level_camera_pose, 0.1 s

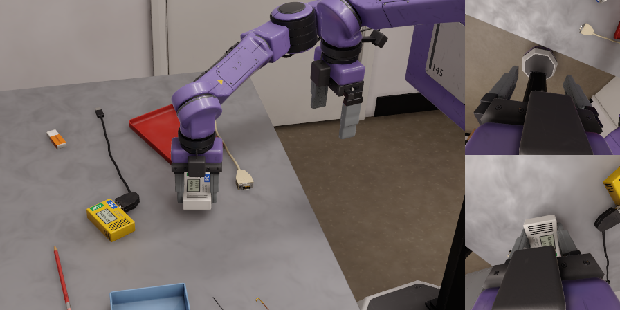R -48 971 1173, 0 100 0, -100 0 -2, 54. L 198 772 1161, 0 100 0, -40 0 92, 94. Camera 1012, 1 60 80, 100 -2 0
R488743543500600500400500498054 L549693540500600500460500592094

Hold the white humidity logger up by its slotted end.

R493741539500600500410500457044
